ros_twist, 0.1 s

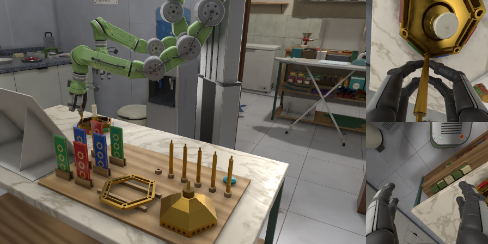R 451 -285 1001, 0 0 -100, 0 100 0, 126, tips 18 -74 147, 18 74 147, -18 74 147, -18 -74 147. L 624 -9 899, 15 -15 -98, 46 89 -6, 5, tips 19 9 145, 18 -12 146, -18 -5 145, -18 4 145. Base. Camera 716 1288 1315, -41 -84 -35, -90 43 3

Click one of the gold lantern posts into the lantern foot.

right_twist: {linear: {x: 0.000, y: 0.000, z: 0.000}, angular: {x: 0.00, y: 0.00, z: 0.00}}
right_gripper: {position: 0.126}
right_thumb: {thumb_x: 0.000, thumb_y: 0.000, thumb_z: 0.000}
right_index: {index_x: 0.000, index_y: 0.000, index_z: 0.000}
right_middle: {middle_x: 0.000, middle_y: 0.000, middle_z: 0.000}
right_ring: {ring_x: 0.000, ring_y: 0.000, ring_z: 0.000}
left_twist: {linear: {x: 0.001, y: 0.001, z: -0.036}, angular: {x: 0.00, y: 0.00, z: 0.00}}
left_gripper: {position: 0.000}
left_thumb: {thumb_x: 0.000, thumb_y: 0.000, thumb_z: 0.000}
left_index: {index_x: 0.000, index_y: 0.000, index_z: 0.000}
left_middle: {middle_x: 0.000, middle_y: 0.000, middle_z: 0.000}
left_ring: {ring_x: 0.000, ring_y: 0.000, ring_z: 0.000}
cmd_vel: {linear: {x: 0.000, y: 0.000}, angular: {z: 0.00}}
